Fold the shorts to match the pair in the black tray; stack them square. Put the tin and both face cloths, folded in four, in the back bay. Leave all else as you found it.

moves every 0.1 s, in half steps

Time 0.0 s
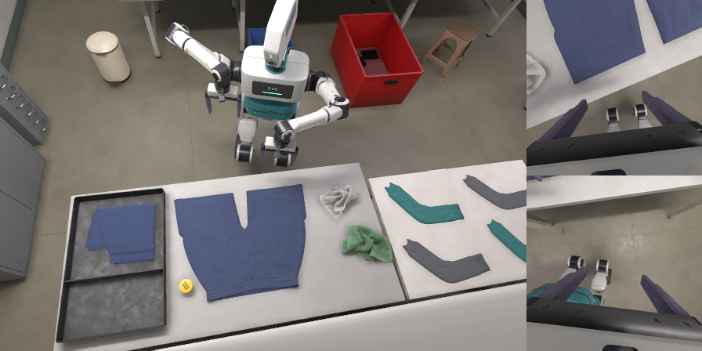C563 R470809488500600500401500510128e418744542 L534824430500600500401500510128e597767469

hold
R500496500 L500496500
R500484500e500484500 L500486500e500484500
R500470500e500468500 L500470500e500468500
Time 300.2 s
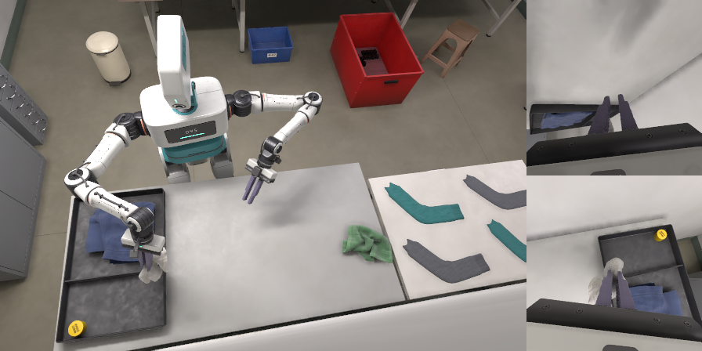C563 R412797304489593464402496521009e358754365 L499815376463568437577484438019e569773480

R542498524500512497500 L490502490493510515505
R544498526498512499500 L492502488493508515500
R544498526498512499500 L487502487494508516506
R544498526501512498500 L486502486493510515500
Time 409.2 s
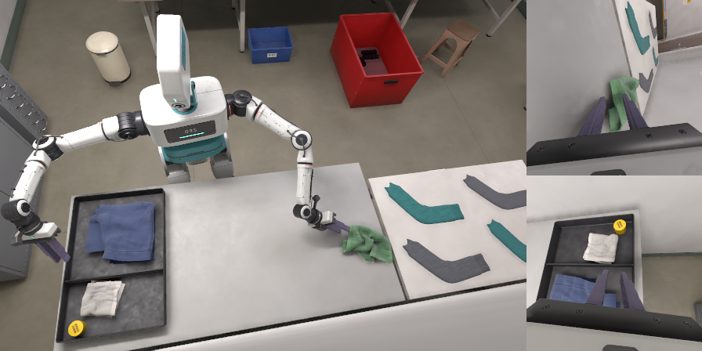C563 R326816312525587458403525494028e303778412 L616849357583554488553416492040e556779433

L531508481500494500504
L525506482502494501500
L520506485502494501500
L512502492
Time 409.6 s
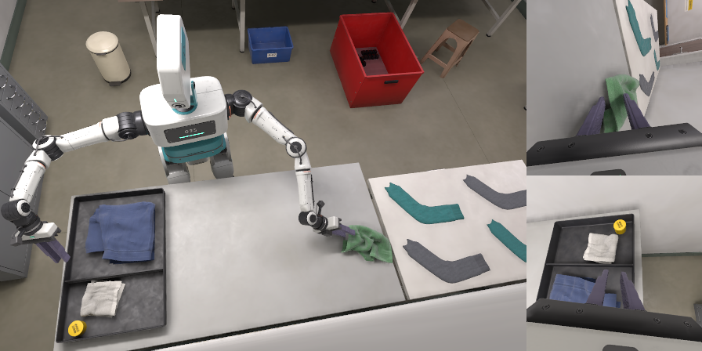C563 R326816312525587458403525494028e303778412 L621851354583555493554416494044e551782426

hold
hold
hold
hold
L500502500
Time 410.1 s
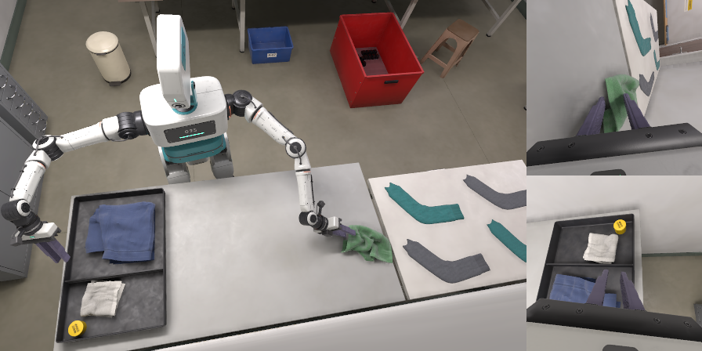C563 R326816312525587458403525494028e303778412 L621851354584554492554416494044e550783426

L500504500
L500506500
L501504498497500500500
L500504500
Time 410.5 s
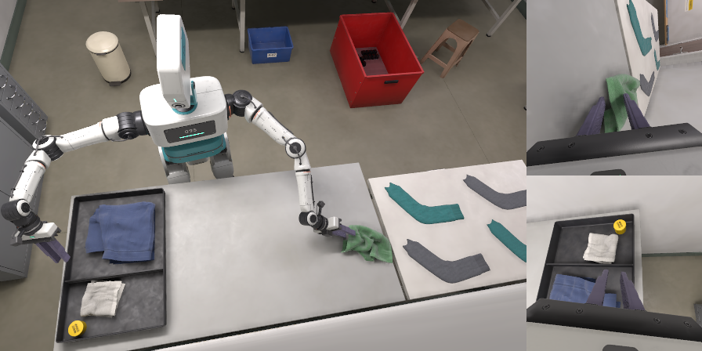C563 R326816312526587458403525494028e303778412 L621851354583554492554416495044e550783426

L500506500
L500508500
L500510500
L500502500
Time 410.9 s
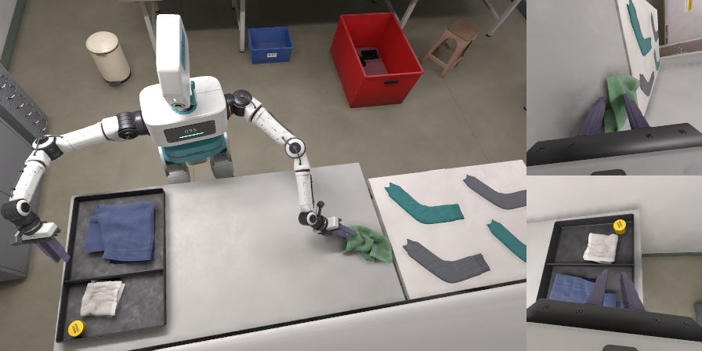C563 R326816312526587458403525494028e303778412 L621851354584554492554416495043e550784426

hold
hold
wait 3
L503502500
L507502498
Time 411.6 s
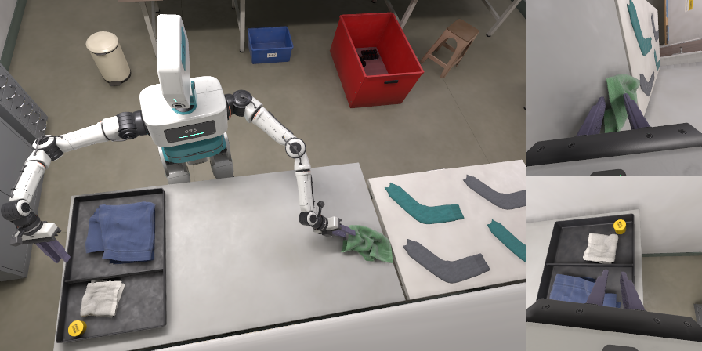C563 R326816312526587458403525494028e303778412 L621851354583554492554416495044e550783426

L513502497
L515502497
L517502498501502498500
L520502498
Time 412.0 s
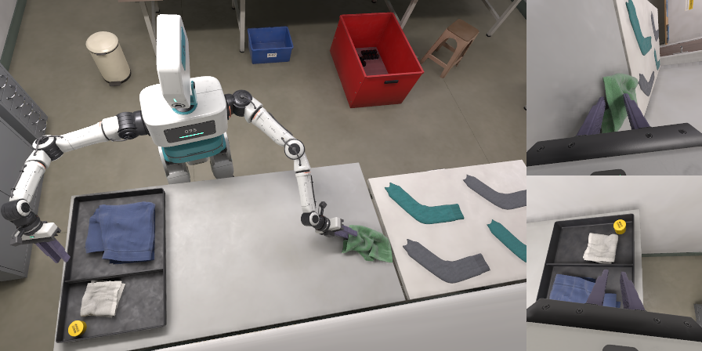C563 R326816312526587458403525494028e303778412 L624851353583554491554416495044e549784425

L521502499500500500500
L520502498
L521500499
L521500499
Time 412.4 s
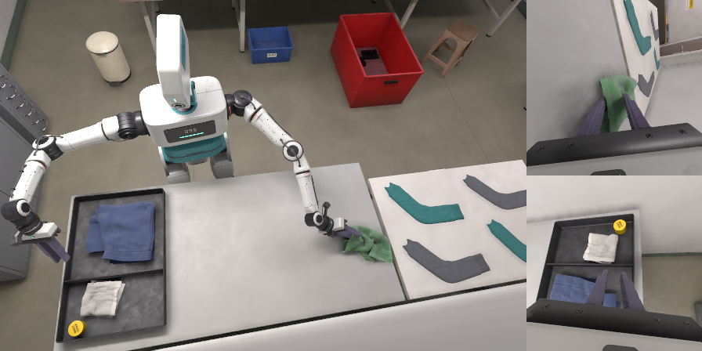C563 R326816312526587458403525494028e303778412 L628851353583555492554416494044e548786423

L517502501
L513502500
L510502503
L509500508
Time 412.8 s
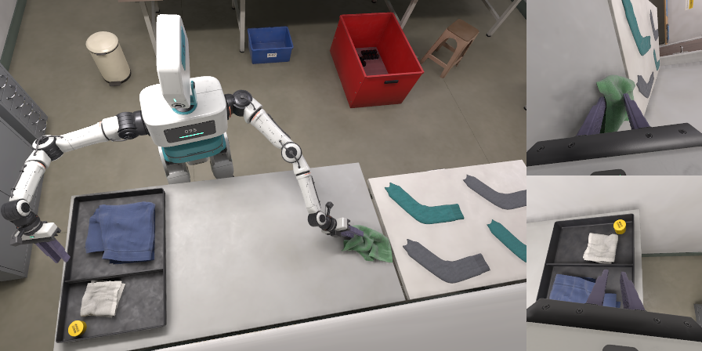C563 R326816312526587458403525494028e303778412 L631851353583555491554416494044e547787423

L510500513
L507500516
L505500519
L503500521
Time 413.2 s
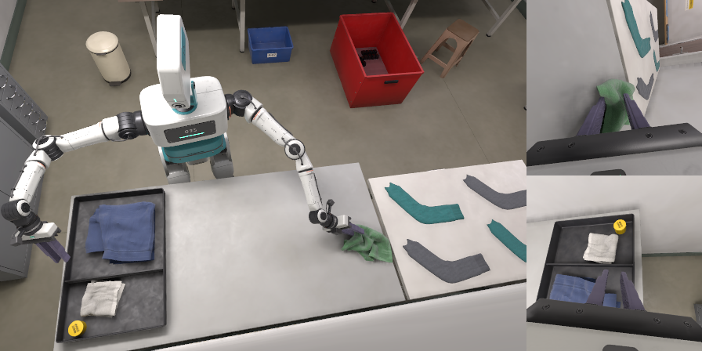C563 R326816312526587458403525494028e303778412 L632851356583554491554416495044e550785426

L502500523
L501500521
L500500516
L498500512
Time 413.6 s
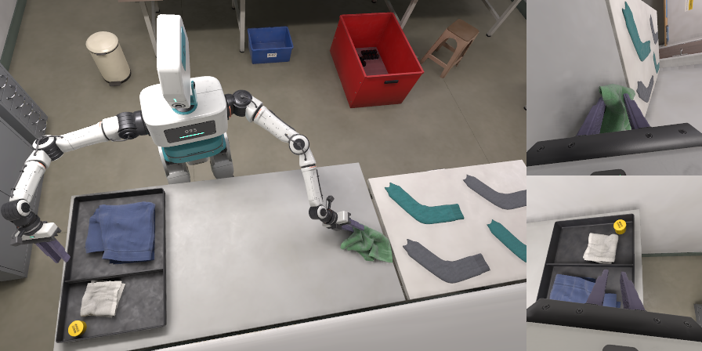C563 R326816312526587458403525493028e303778412 L633851361584554491554416495044e554783431

L499500507
hold
hold
hold
L497496500503502500500
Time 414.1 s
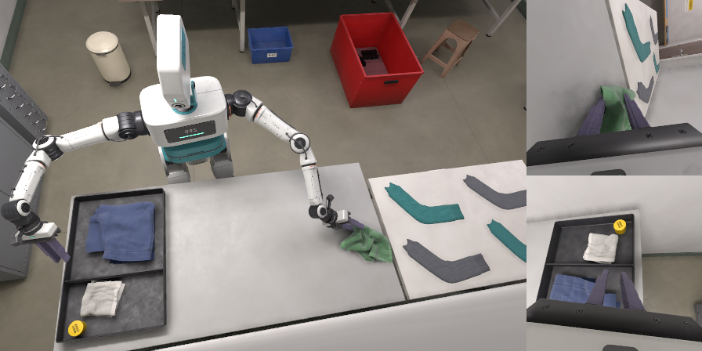C563 R326816312526587458403525494028e303778412 L633851361584554491554416495044e555783432

L494494501506506499500
L492490501507510501500
L490486502510512500500
L487484503513514500500
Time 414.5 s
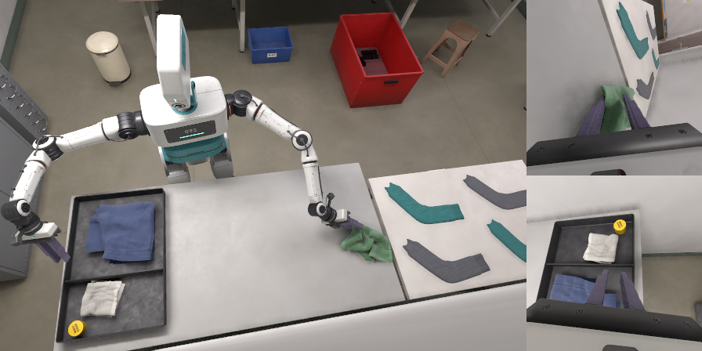C563 R326816312526587458403525494028e303778412 L631849362583555489553417486044e557780435

L486484504516516500500
L491488505518520500500
L496490505520522501500
L498492506520522501500
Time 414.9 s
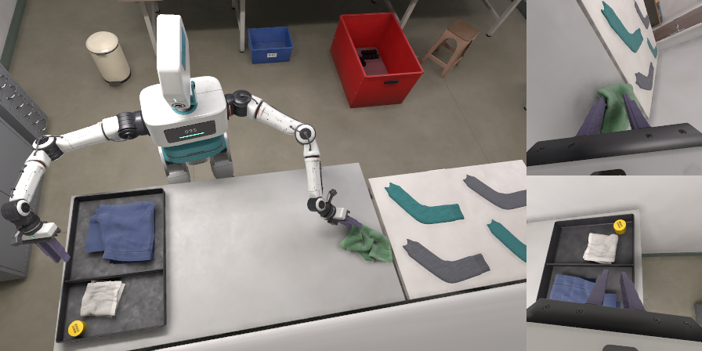C563 R326816312526587458403525494028e303778412 L629846363581557484550420467044e560776440

L498492506518524500500
L499494507518524500500
L499494507520522501500
L499494507520522501500
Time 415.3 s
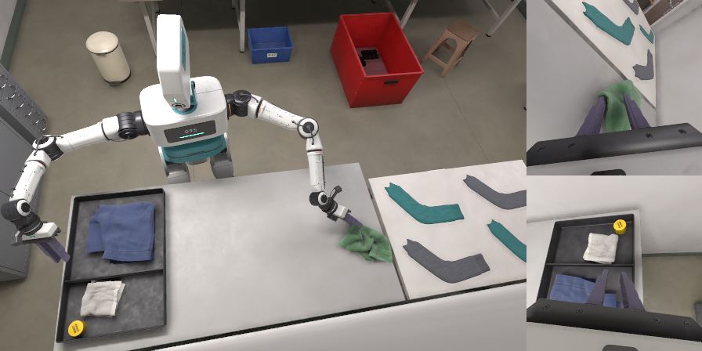C563 R326816312526587458403525494028e303778412 L628845364578560479542426447044e563773446

L499494504518522500500
L501496506518522500500
L499496504520522501500
L499496507520522501500
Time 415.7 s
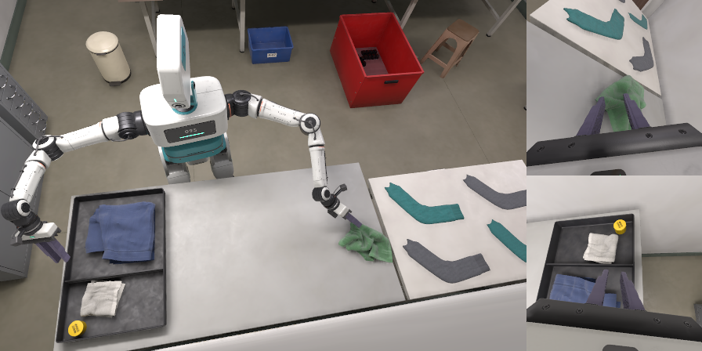C563 R326816312526587458403525494028e303778412 L628844365574563475532435430044e564771450

L501498506517524501500
L501498506517524501500
L501498506520522501500
L499500504520522501500
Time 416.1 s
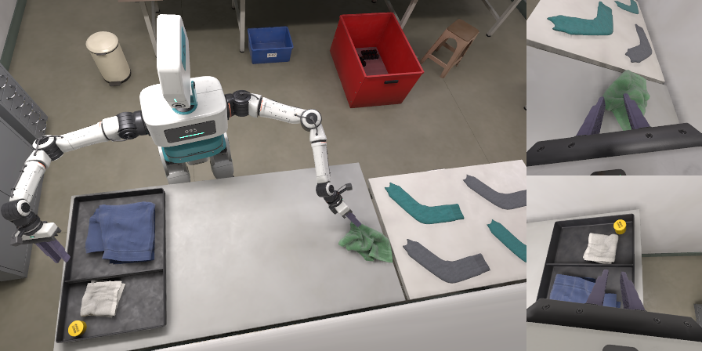C563 R326816312526587458403525494028e303778412 L628843367568567472518447417044e565769453

L499502504518522500500
L501502506518522500500
L502500504520524501503
L502500504520524501500
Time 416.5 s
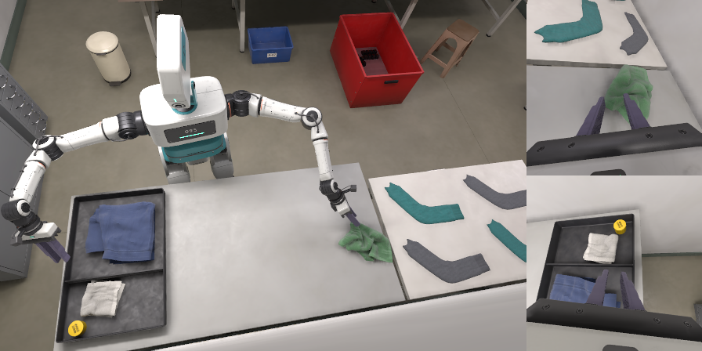C563 R326816312526587458403525494028e303778412 L628843368563572470503460409044e566768455

L502502504520522498504
L502502504520522498500
L502502501520522501505
L503502503520522501500
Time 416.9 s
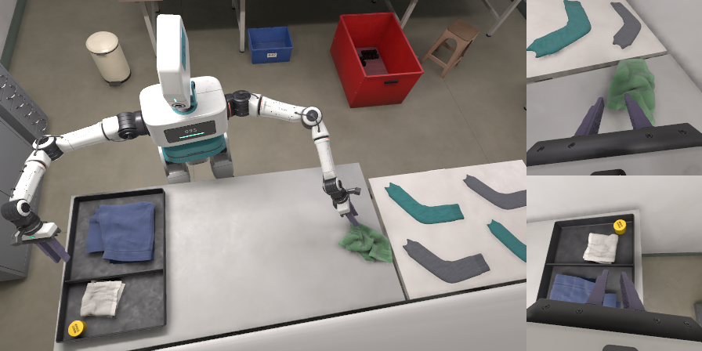C563 R326816312526587458403525494028e303778412 L629844369558576471487474404049e566768455

L505502504518524500500
L506502505518524500500
L505504504518522500500
L503504503517520501503
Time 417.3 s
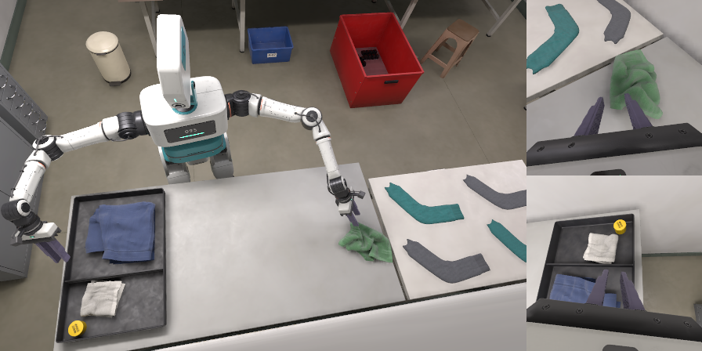C563 R326816312525587458403525494028e303778412 L630844369553580472469488406049e565767454

L505504504517518501500
L505502504514516499500
L503502503511514499500
L502502504510510500500
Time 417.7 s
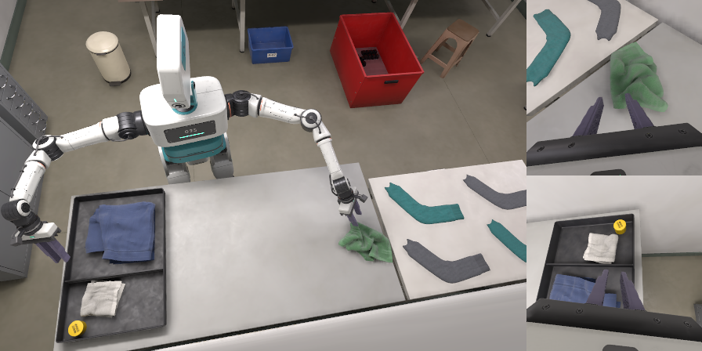C563 R326816312526587458403525494028e303778412 L631845370550583475458498409052e565768452

L502502501507506501500
hold
L500500500500502500500
L500500500
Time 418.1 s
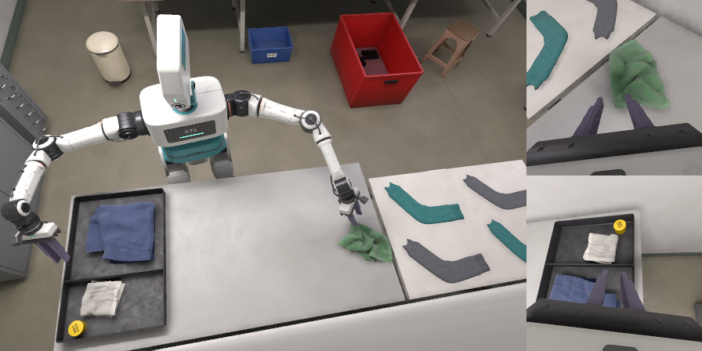C563 R326816312526587458403525494028e303778412 L631845370549584476455501411052e565768451

hold
L498502499
L498512496
L498522490
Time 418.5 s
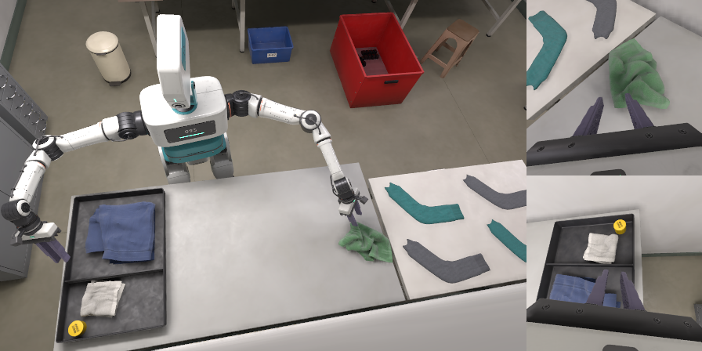C563 R326816312526587458403525494028e303778412 L631846370549584476455500411052e564768450

L497528487500498500500
L497532487500498500503
L497530487
L498524490
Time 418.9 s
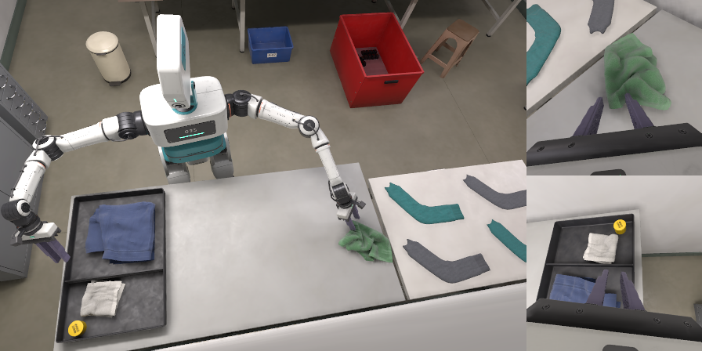C563 R326816312525587458403525494028e303778412 L630853367549584476455500411052e563772446

L498514493
L500504497
hold
hold
hold
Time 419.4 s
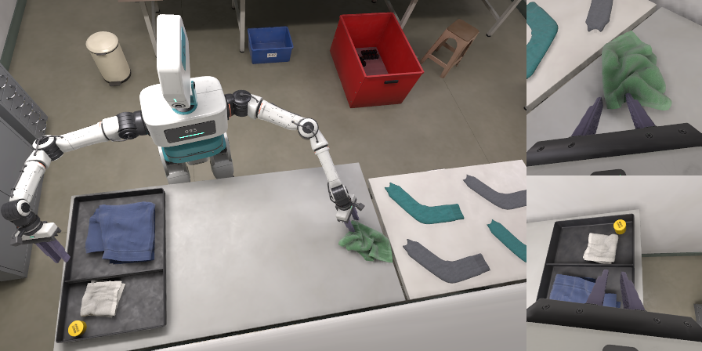C563 R326816312525587458403525494028e303778412 L630855366549584476455500411055e562773444

hold
L500502500
L500504500
L500508500
L500508500
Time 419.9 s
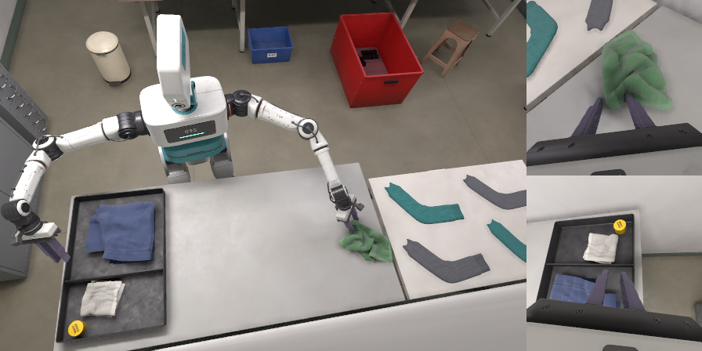C563 R326816312526587458403525494028e303778412 L630856366549584476455500411055e562773444

L500508500
L500506500
L499508502
L499510502
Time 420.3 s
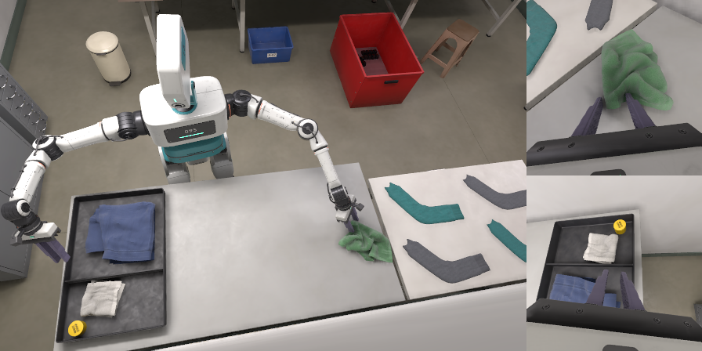C563 R326816312526587458403525493028e303778412 L630856366549584475455500410055e562774444

L499508502500500500494
hold
hold
L500510500
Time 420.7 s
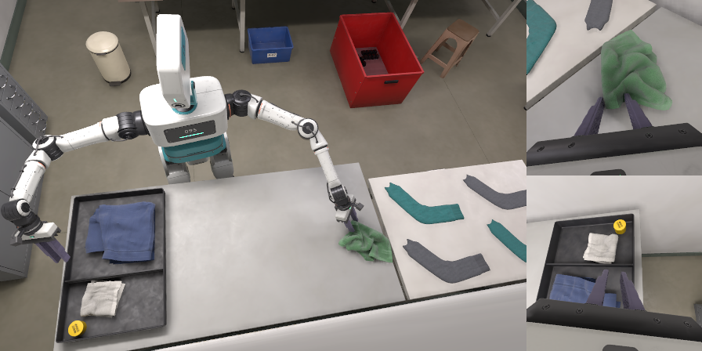C563 R326816312526587458403525494028e303778412 L630856366549583474455499410049e562774445

hold
L500508503
L500510503504500501495
hold
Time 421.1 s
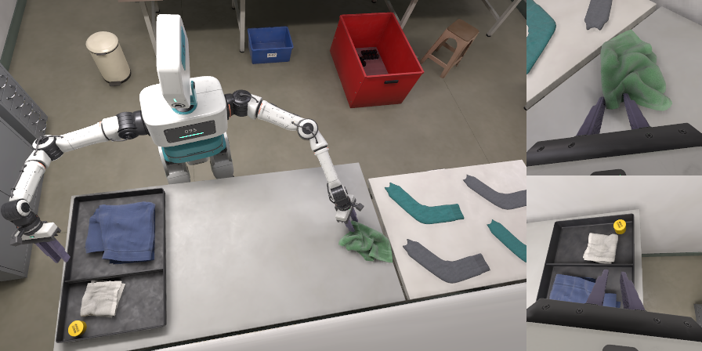C563 R326816312526587458403525494028e303778412 L630856366549584475455499411044e562774444

L502510504503500500500
L502510504503500500497
L502510504503500500490
hold
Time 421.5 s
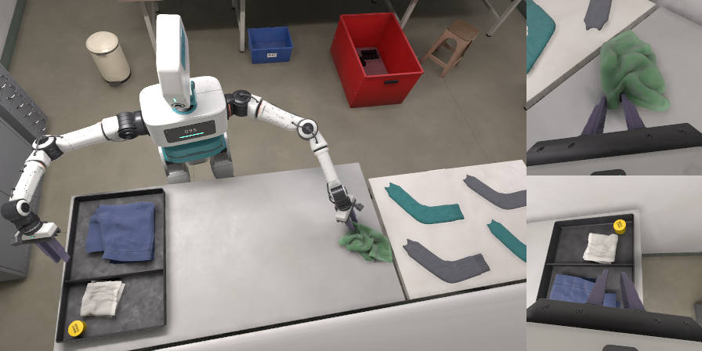C563 R326816312526587458403525494028e303778412 L629856365549583474455499411034e562774444

L502512507503500500504
hold
L502512507504500501497
hold
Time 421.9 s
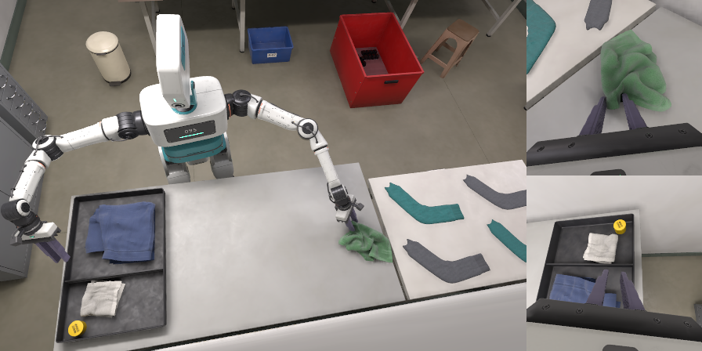C563 R326816312526587458403525493028e303778412 L630856366549584474455498411036e562774444

hold
hold
L501512506503498500495
hold
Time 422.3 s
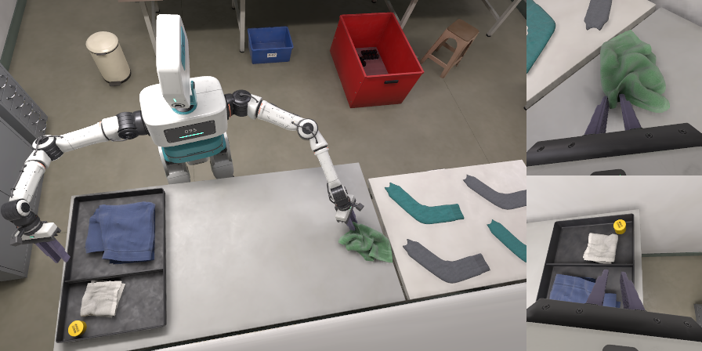C563 R326816312526587458403525494028e303778412 L629856365549583474456498410026e562774444

L502512507
hold
L502512507504500501495
hold
hold
